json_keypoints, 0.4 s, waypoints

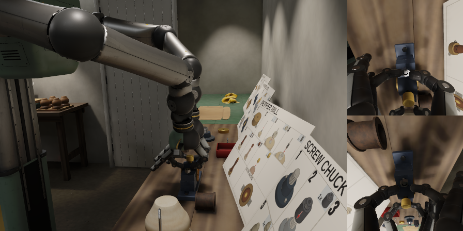R 541 -48 88, 0 29 -96, -100 0 0, 20, tips 0 -20 129, 23 103 129, 0 18 131, -23 103 129. L 542 53 75, -1 0 -100, 98 -17 -1, 12, tips 0 16 127, 23 -79 145, 0 -13 130, -23 -77 145. Base. Camera 676 -868 435, -20 96 -21, 98 19 -4
{"right": {"points": [541.4, -82.7, 203.2, 561.6, -48.5, 88.1, 521.1, -48.3, 88.2], "thumb": [0.0, -20.1, 128.8], "index": [23.0, 102.8, 129.0], "middle": [0.0, 18.1, 130.8], "ring": [-23.0, 102.7, 129.1]}, "left": {"points": [542.3, 52.5, 195.1, 557.2, 50.0, 75.0, 525.9, 55.6, 75.2], "thumb": [0.0, 16.5, 127.4], "index": [23.0, -79.1, 144.7], "middle": [0.0, -13.0, 130.0], "ring": [-23.0, -77.4, 145.1]}, "base": [0.0, 0.0, 0.000]}

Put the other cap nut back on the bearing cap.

{"right": {"points": [542.1, -83.3, 203.1, 562.4, -48.6, 88.2, 521.7, -48.4, 88.3], "thumb": [0.0, -19.9, 129.4], "index": [23.0, 102.2, 129.2], "middle": [0.0, 17.5, 130.3], "ring": [-23.0, 102.2, 129.2]}, "left": {"points": [542.3, 52.0, 193.5, 556.6, 48.7, 73.4, 526.4, 56.0, 73.6], "thumb": [0.0, 17.0, 127.0], "index": [23.0, -78.4, 144.6], "ring": [-23.0, -78.0, 144.7]}, "base": [0.3, -0.1, 0.001]}
